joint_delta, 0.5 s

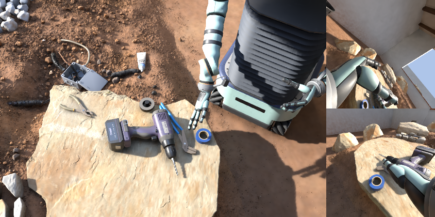R joints 16 8 -17 76 9 -21 63, 446 -105 76, 10 60 -79, 91 -37 -17, 24, tips 47 87 63, 22 118 85, 4 129 85. L joints 0 30 -39 96 15 47 70, 356 100 287, 38 -91 17, -92 -37 12, 81, tips 13 10 103, 18 -89 104, 3 -89 105. Torso joints 24. Camera 1091 69 1146, -47 -28 -84, -51 86 0

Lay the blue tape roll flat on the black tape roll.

R512414632380336746416501i501502497m500501500
